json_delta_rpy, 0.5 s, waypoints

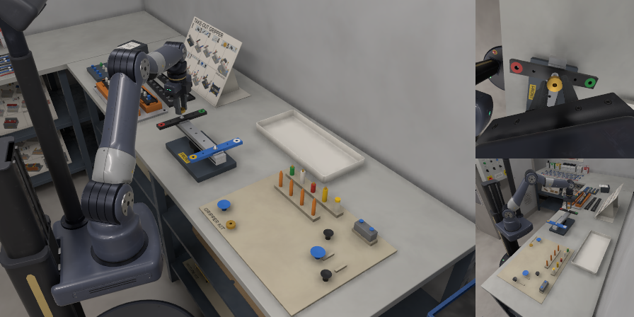R 357 485 151, 0 0 -100, 71 70 0, 29. Camera 144 -961 972, 23 77 -59, 95 -30 -3

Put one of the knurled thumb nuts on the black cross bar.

{"arm": {"position": {"x": -1.0, "y": 3.0, "z": -1.5}, "rotation": {"roll": 0.2, "pitch": 0.0, "yaw": 0.4}, "grip": 0.00}}
